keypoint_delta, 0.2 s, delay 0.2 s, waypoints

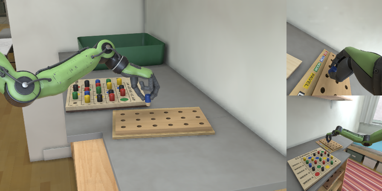R 9 411 1096, 22 97 1, 97 -22 7, 15, tips 15 32 124, 23 62 125, 6 61 125, -10 41 59. Base. Camera 1299, 0 35 94, 100 1 0

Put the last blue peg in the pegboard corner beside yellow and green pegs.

R410480526514497507486503509t501509497i500495498m500496499r499502498 B500500500
